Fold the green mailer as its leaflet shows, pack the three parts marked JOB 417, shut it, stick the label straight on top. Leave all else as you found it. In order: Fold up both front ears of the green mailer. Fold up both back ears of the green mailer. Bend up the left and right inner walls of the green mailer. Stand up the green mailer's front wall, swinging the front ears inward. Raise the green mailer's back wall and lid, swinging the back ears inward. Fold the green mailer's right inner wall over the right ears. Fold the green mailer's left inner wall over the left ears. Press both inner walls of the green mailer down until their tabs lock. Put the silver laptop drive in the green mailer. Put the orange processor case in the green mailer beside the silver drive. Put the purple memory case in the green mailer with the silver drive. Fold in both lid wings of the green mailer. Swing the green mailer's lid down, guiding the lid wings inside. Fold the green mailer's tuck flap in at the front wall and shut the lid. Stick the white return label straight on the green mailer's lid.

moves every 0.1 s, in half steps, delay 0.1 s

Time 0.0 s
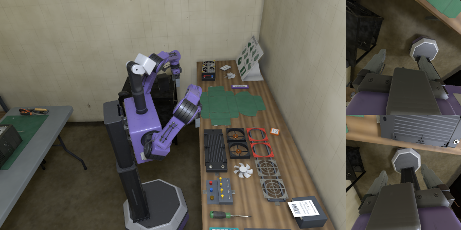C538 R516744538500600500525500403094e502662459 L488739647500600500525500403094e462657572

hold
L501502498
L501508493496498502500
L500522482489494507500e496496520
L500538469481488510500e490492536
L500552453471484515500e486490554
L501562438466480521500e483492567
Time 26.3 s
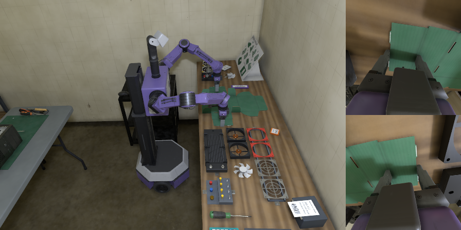C538 R567791586500600504495504400071e507701537 L573791700500600496495496400071e509706746

R513488506489500501500 L511488491511498499500
R515476510476500501500 L512476486524498499500
R510468513465500501500 L507468482535500499500
R503464521459500502500e522462589 L501464477541500498500e526454423
R501464527456500502500e522466597 L498462472544502498500e527456413
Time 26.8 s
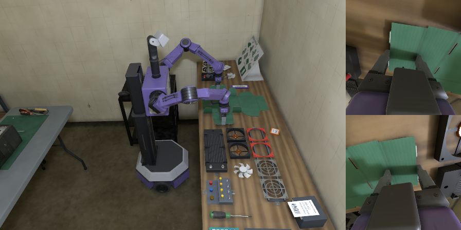C538 R569787587499599485495485401072e510696549 L575787699501599515495515401072e512700736

R501468533455498501500e521474605 L499468467544500498500e526460404
R503474534460498500500 L500474466541500498500e522466409
R502490520487498500500 L500490482514500499500
R501508498517500499500 L502508501484502500500
R500524482539500497500 L502526520460502500500
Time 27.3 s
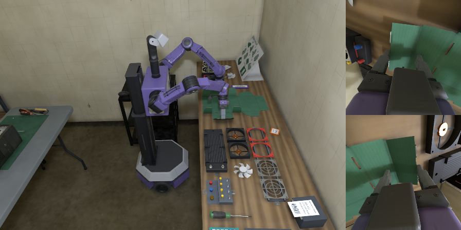C538 R569783590498594465495465407071e513692562 L574782695502594535496535407072e516694724

R499532476549500497500 L502534525451502503500
R499534476551500499500e473542383 L501536527448500503500
R499534476551500499500 L502534525451500503500
R500528487543500499500 L500528513457500501500
R499518502533500499500 L500518497467500501500
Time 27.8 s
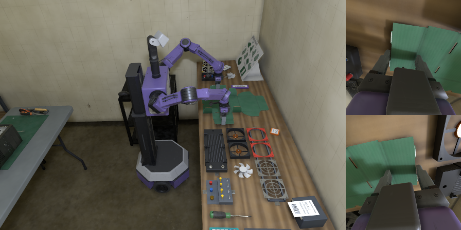C538 R569789585499600498495498400070e508700540 L575789700500600502495502400070e510704743

R501488517520500498500 L499488483480500502500e492518522
R501462524508500499494 L499464476490500502494
R502446525 L499446473
R500446531501500498476 L497446469498500499478
R500458537 L499458465
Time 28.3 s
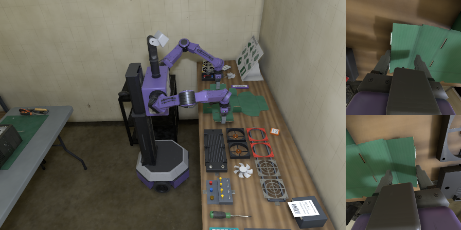C538 R569782588501600505495505400048e506698539 L575782698500600494495494400048e508703745

R502478544502500501476 L499478457499500502476
R504486532496500502500e511492525 L502486470504500501500
R502492523489500501500 L500492479511500499500
R500496513 L499494489511500499500
R500498506493500499500
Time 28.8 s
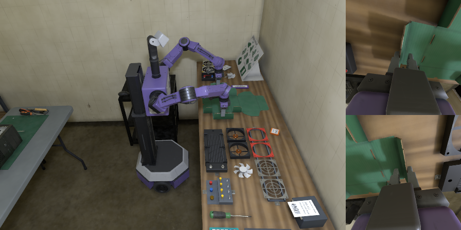C538 R569779594500600501495501400024e508696544 L574779691500600499495499400024e510700740

hold
R502502501500500500476 L500502500500500500476
R502502501500500500500
R500502500
hold
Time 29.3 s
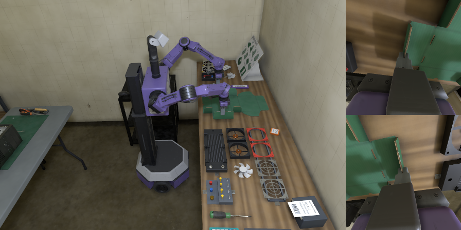C538 R569779595500600500495500400002e508695545 L574779691500600499495499400002e510699739

R500496500 L500496497
R500474506 L499474492
R501450514 L500450484
R501432527 L499432473e494474482
R500428540 L497428461e498474477
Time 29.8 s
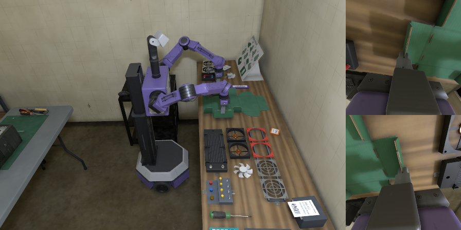C538 R570773596500600499495499400002e507693547 L574773690500600500495500400002e509696738

R500434552 L496434446e502476470
R504444564 L496444436e507476461
R503458574 L498456428e512478455
R504470579 L496470421e516482450
R503486584 L496484418e520488449
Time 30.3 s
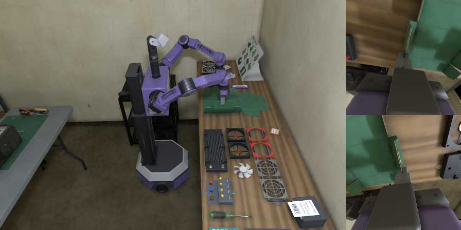C538 R570761608500600499495499400002e508688556 L574761677500600501495501400002e510691730

R503498576 L497498426
R501504527 L498502475
R499506467e495506469 L501502533
R496514421e485510435 L503510576
R497524408502500501528e483514428 L505522590500500500528
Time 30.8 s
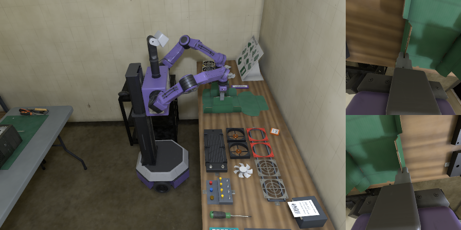C538 R570761611500600500495500400002e508689557 L573761674500600500495500400002e511691728

R497522429 L505520572
R499508455 L504508548
R498496480
R498494490
L499496502
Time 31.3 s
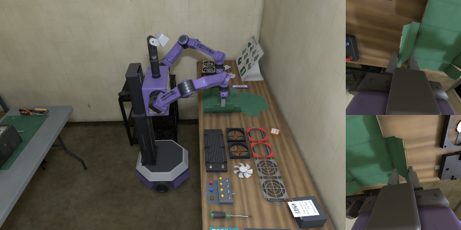C538 R570763602500600500495500400030e506690550 L574763684500600500495500400030e508693734

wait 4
L500500500
hold
hold
R503472521500490494500 L502476488500514500500
R503450542500478487500 L504454477500528500500
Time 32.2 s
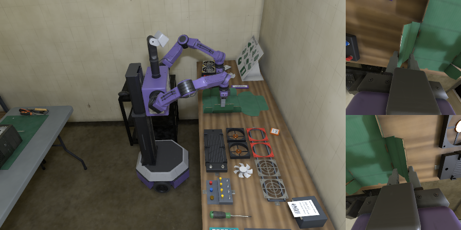C538 R570763602500600500495500400030e506690550 L574762684500600500495500400030e508693734

R492448556500466482500 L494452474500540500500
R476468556500458479500e485486496 L478468479500544500500e498500506
R463488553501456477500e485492484 L466486487500544500500e493506520
R460496550501456477503e484494479 L461496490500544500500e491508526
R460498550501456477500e484494481 L460500492500542500500e486508525
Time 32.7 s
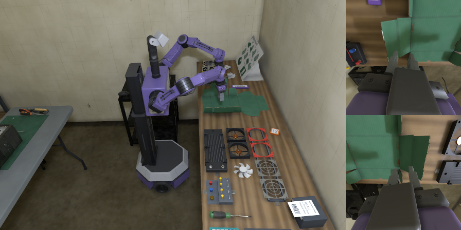C538 R566755612513599502520499402030e503686550 L571756680500600500468500405030e507692735

R457498550501456477500e485496484 L458500491500542500500e488508524
R457498550501456477500 L458500491500542500500
R457498550501456477500 L458500491500544500508
R459500552501456477500 L458500491500544500500
R460502553501456477500 L458500494500544500509
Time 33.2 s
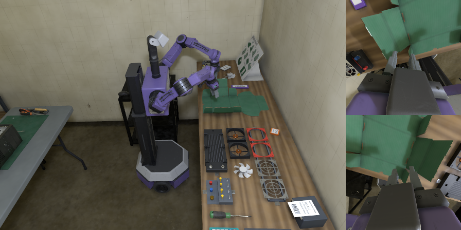C538 R558755623528596508549493413033e500685548 L562756678500600500440500420038e505694740

R463506550501456477500e502506491 L460502492499544502500
R466510550501456477500 L462504492500542503509
R467516548501456480500 L465508492502542501500
R470522548501456480500 L468512491500542500509e500518516
R473528548501456477500 L471516494500544500500e501522517
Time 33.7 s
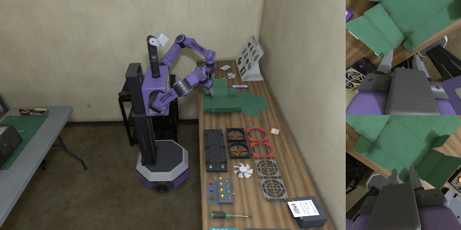C538 R551757633538590519572484433033e501686547 L554756676500600500418500442065e503695743

R476532547501454477500 L473520495500544500510e504524517
R477538546501454477500 L478526495500544500500
R481540544501456477503 L482532493500542500503
R481542544501456477500 L487538494500542500500
R481544544501456477500e530532507 L488544495500542500500
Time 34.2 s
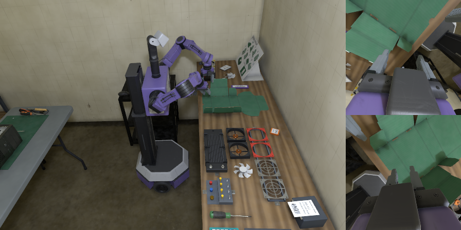C538 R546764643545583533586470459036e505690548 L549761675500600500405500470078e505700746

R478544544502456479500 L491556495500542500500
R480544546502456479500 L493572496500542500500
R481544544501456477500 L495592496500536500500e525550505
R481542541500458479500 L497602497500530500500e527556505
R485530530500470484500 L498580499499518502500e521544502
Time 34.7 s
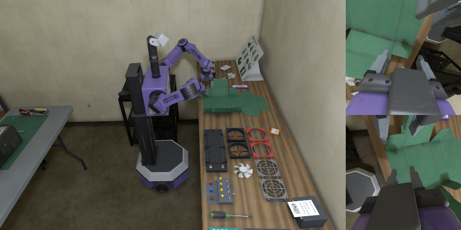C538 R542773652545576547589456487036e512697550 L548776674500600500400500499078e509709747

L500544500500510500500e511520499
R496504505
hold
hold
L500500500
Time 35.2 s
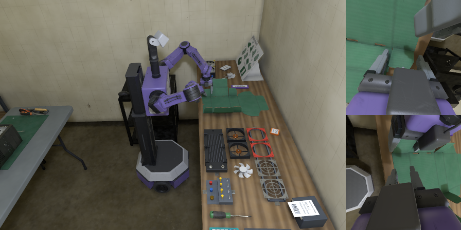C538 R540776655543574552587452496036e514699551 L548783674500600500400500505078e510711747

L500500500500500500480
hold
hold
hold
L503498500501500508500
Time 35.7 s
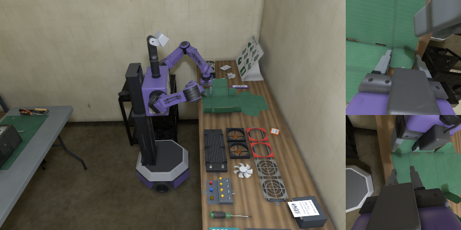C538 R540776655543574552587452495036e514699551 L548783674500600500400500505064e510711747

L508494499502500523493
L511490499501500535504
L514488499502498544500
L517490499502498547504
L517490499501498548500
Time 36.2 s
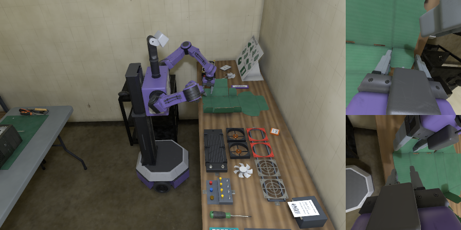C538 R540776655543574552587452495036e514699551 L550782674480598501402480505062e515710740

L517490499501500548500e542510441
L517492499501500548500e542516438
R506504502499500492500 L517494499503500549500e541518433
R512512508498500477500 L518496500504500548500e541520427
R517518511498498462500 L518498500504500548500
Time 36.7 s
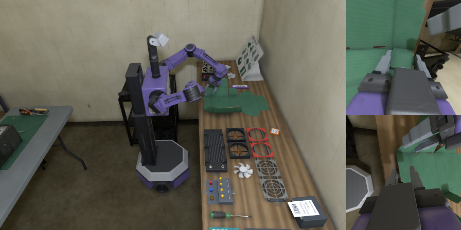C538 R541777655545573552586450495036e515700552 L553780674449586502414449505062e524713728

R520518517499498455500 L518500500504500548500
R520518520500500460490 L517500499503498539500
R522520521501500474500 L511500499502498525500
R519518518
hold
